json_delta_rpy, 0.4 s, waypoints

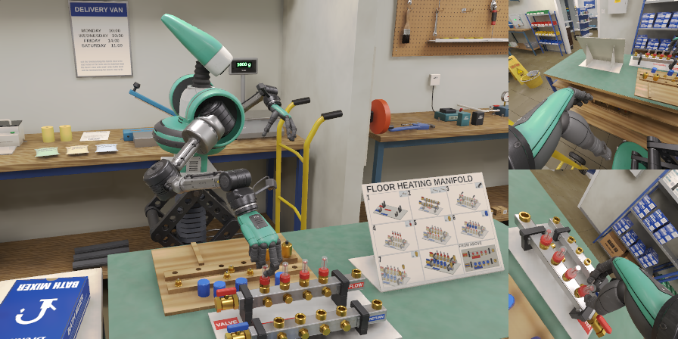R 17 -766 149, -2 1 -100, 36 -93 -1, 21, tips 15 28 124, 24 64 125, 6 64 125, -10 42 61, -22 40 56. L 336 22 264, -39 -38 -84, -66 75 -3, 96, tips 15 12 123, 21 -106 124, 4 -106 125, -13 -107 122, -28 -104 102. Base. Camera -313 -1709 724, 29 90 -31, 95 -30 1

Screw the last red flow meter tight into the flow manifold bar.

{"right": {"position": {"x": -0.8, "y": -2.0, "z": -0.5}, "rotation": {"roll": 0.0, "pitch": -0.6, "yaw": 53.9}, "grip": 0.22, "thumb": {"thumb_x": 0.2, "thumb_y": 0.3, "thumb_z": 0.1}, "index": {"index_x": 0.0, "index_y": 0.5, "index_z": 0.0}, "middle": {"middle_x": 0.0, "middle_y": 0.6, "middle_z": 1.0}, "ring": {"ring_x": 0.0, "ring_y": -0.2, "ring_z": 2.6}, "little": {"little_x": 1.0, "little_y": -1.0, "little_z": 3.0}}, "left": {"position": {"x": 0.5, "y": -0.5, "z": -0.3}}, "base": {"forward": -0.1, "left": 0.1, "turn_left": 0.0}}
